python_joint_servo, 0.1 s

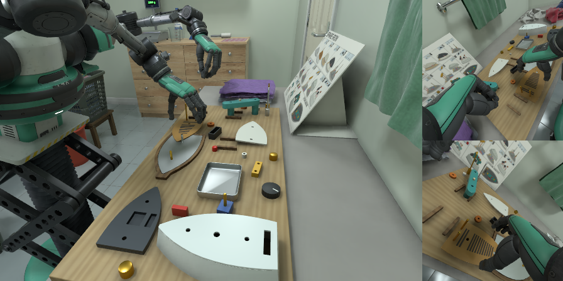R joints 126 -3 -110 104 -107 77 -70, 432 131 69, 0 -4 -100, 100 -1 0, 81, tips 15 -1 125, 21 95 126, 4 95 125, -12 96 122, -28 96 106. L joints 54 97 -34 116 116 -59 -7, 451 312 157, -13 -22 -97, -87 49 1, 0, tips 15 -43 124, 21 -52 126, 4 -53 125, -13 -51 121, -28 -53 109. Torso joints 174. Base. Camera 669 -533 364, -21 85 -48, 98 21 -4
right.servo_j([2.199, -0.051, -1.919, 1.809, -1.874, 1.349, -1.218])
right.gripper.move(0.081)
right.move_thumb(0.015, -0.001, 0.125)
right.move_index(0.021, 0.095, 0.126)
right.move_middle(0.004, 0.095, 0.125)
right.move_ring(-0.012, 0.096, 0.122)
right.move_little(-0.028, 0.096, 0.106)
left.servo_j([0.934, 1.690, -0.596, 2.025, 2.029, -1.036, -0.115])
left.gripper.move(0.000)
left.move_thumb(0.015, -0.043, 0.124)
left.move_index(0.021, -0.052, 0.126)
left.move_middle(0.004, -0.053, 0.125)
left.move_ring(-0.013, -0.051, 0.121)
left.move_little(-0.028, -0.053, 0.109)
torso.move(0.174)
base.move(0.000, 0.000, 0.000)

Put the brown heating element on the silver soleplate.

right.servo_j([2.103, -0.102, -1.869, 1.730, -1.939, 1.432, -1.252])
right.move_thumb(0.015, -0.001, 0.124)
right.move_middle(0.004, 0.094, 0.125)
right.move_ring(-0.012, 0.095, 0.122)
left.servo_j([0.932, 1.688, -0.598, 2.025, 2.027, -1.034, -0.114])
left.move_thumb(0.015, -0.047, 0.123)
left.move_index(0.021, -0.048, 0.125)
left.move_middle(0.004, -0.053, 0.124)
torso.move(0.175)
